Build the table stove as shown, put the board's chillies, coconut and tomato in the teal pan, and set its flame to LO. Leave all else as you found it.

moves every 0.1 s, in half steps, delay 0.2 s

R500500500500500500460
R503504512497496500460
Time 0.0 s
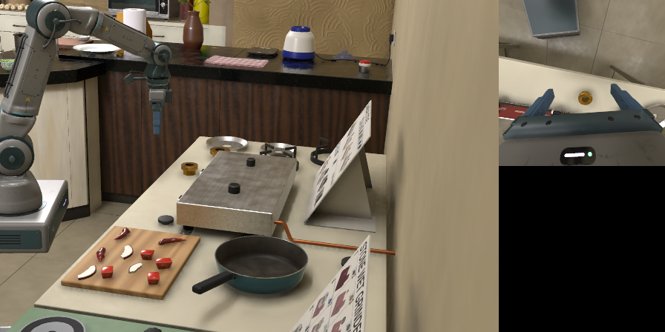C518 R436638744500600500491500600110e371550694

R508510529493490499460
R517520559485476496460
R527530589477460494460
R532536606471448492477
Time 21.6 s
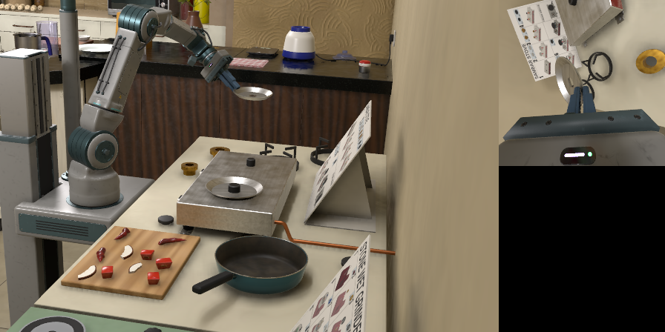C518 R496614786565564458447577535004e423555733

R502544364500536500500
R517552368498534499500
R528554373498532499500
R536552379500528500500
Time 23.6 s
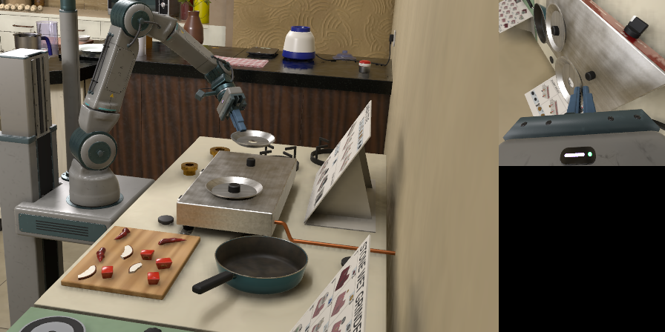C518 R503633725536564432470577556004e422551718

R496554505
R498548503497500498500
R499536502
R500524500
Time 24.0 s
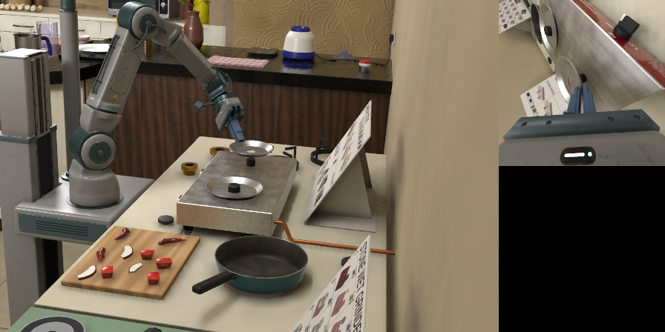C518 R502642726537561430471579554004e426553721

R498520499
R500520500
R500522500
R500520500
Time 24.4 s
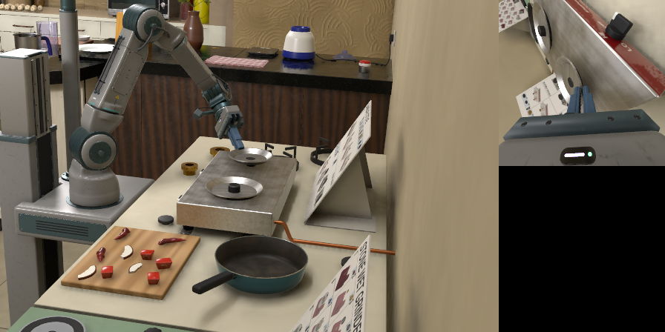C518 R502648726537560430472580553004e430555724

R500516500
R499510502
hold
hold
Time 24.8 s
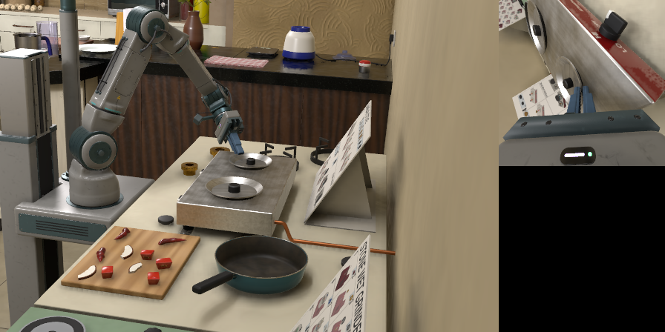C518 R502651726537560430472580553004e432556725

R501498498500500500510
R500496500500500500509
R494486511
R486480525502500501500
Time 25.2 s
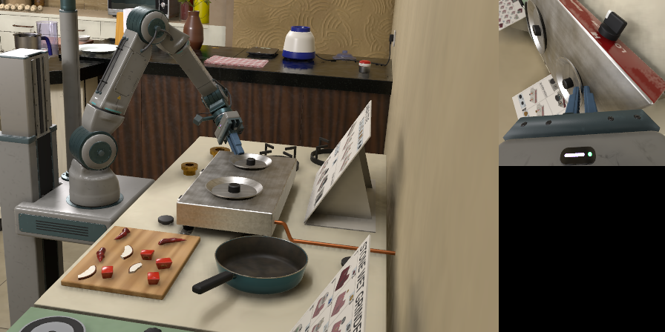C518 R502651726538560429472580553013e432556725

R469472534509502505500
R453472537520504510500
R432482538535508517500
R416496539546510523500
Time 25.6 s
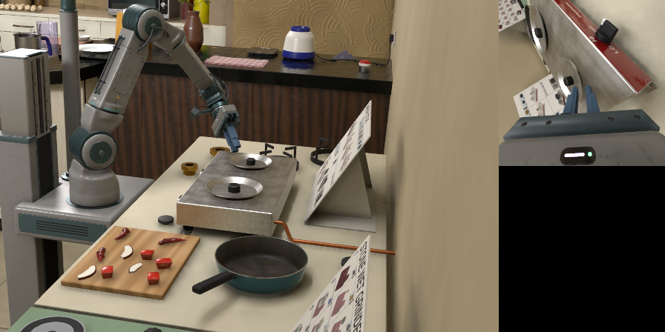C518 R496647732535566433470576558013e427553723

R412512535553512526500
R415522535556512526500
R420536534557512524500
R425544535557512522540
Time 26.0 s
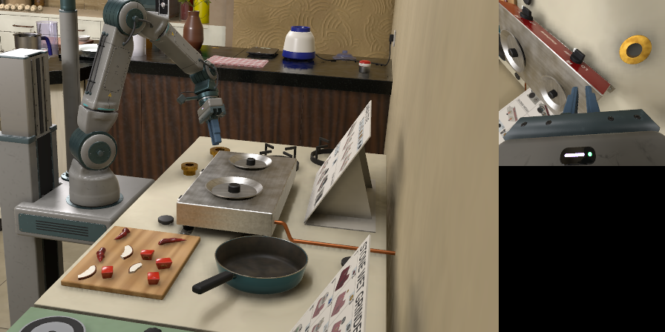C518 R479648739518589458465546582013e415548713

R431550533551510519540
R439550529545508517540
R456542521531506512528
R473530512519506508500
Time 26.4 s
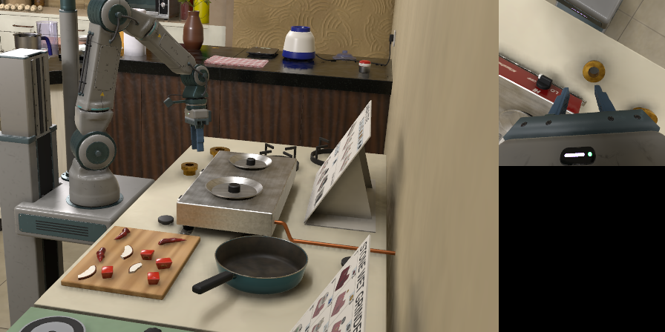C518 R465657746503600491467510594055e407547708

R486516505
hold
R498500499502500501500
R500500500
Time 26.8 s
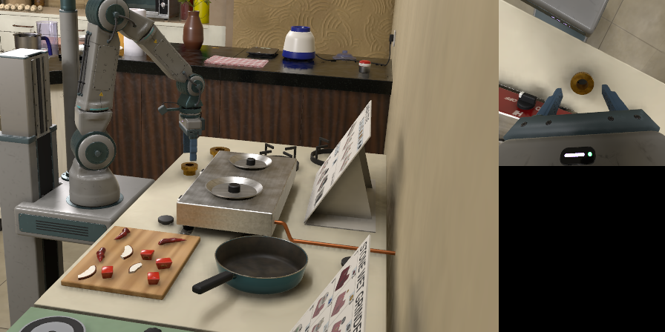C518 R461661748500600499469501595076e407546708

hold
hold
hold
R500512500
R500526500
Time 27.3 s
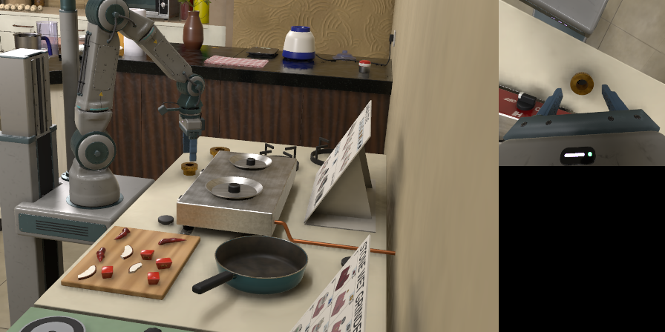C518 R461661748500600500469500595076e407546708

R499542502
R499546502
R500540500
R500528500
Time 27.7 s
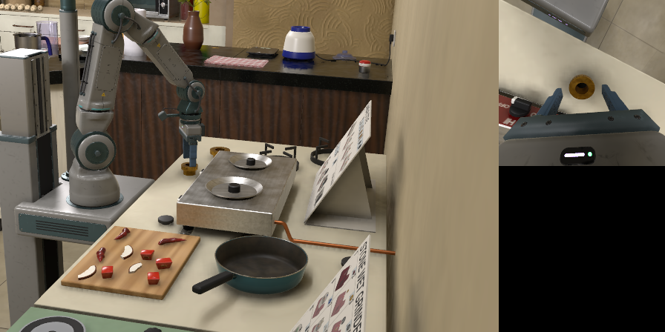C518 R461669748500600500469500595076e412548710

R500514500
hold
hold
R500500500501500498460
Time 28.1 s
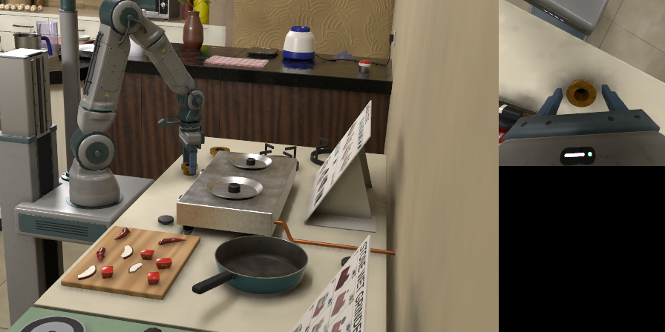C518 R461672748500600500469500595076e415548712

R500500500500500500460
R500500500500500500460
R500500500500500500490
R500500500500500500490
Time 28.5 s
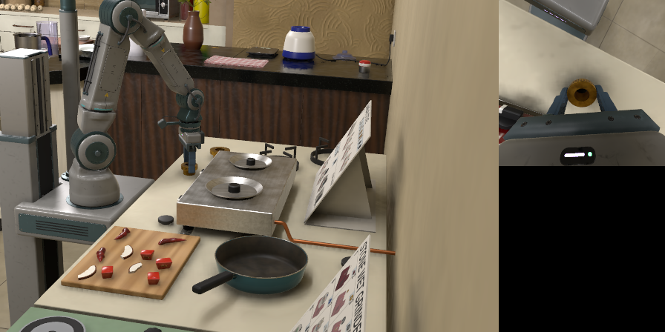C518 R461672748500600500469500595052e415548711

R498500499500500500490
hold
hold
hold
hold
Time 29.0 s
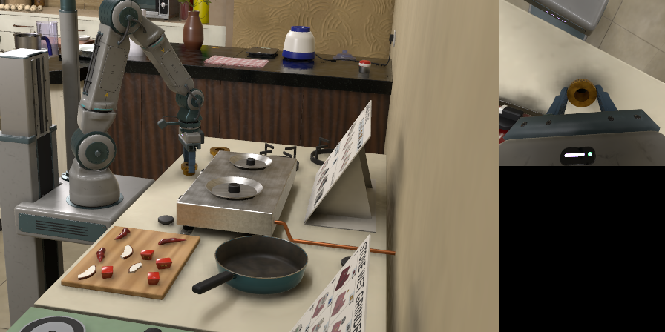C518 R461672748500600500469500595052e415548711

R501478498
R504454498
R517418488
R534396476
R559388457
R578400442
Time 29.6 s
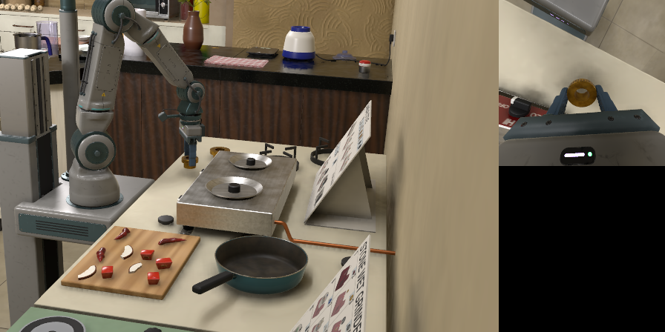C518 R463661747500600500469500595052e406546707

R595422430
R604442422
R611466417
R612486415
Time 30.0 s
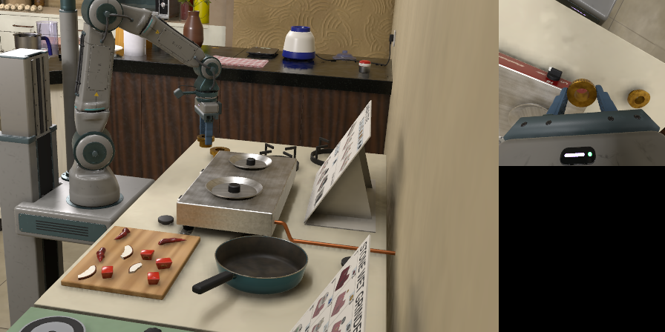C518 R477644737500600501469499595052e405546705

R606506420498500499500
R594518431
R567520450
R542516469
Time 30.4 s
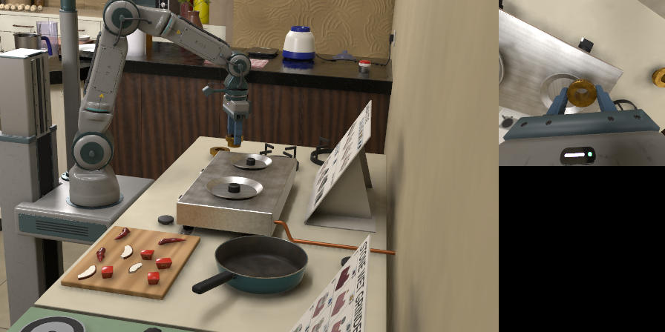C518 R499640720499600500469499595052e419549705

R518508486
hold
hold
R499498502
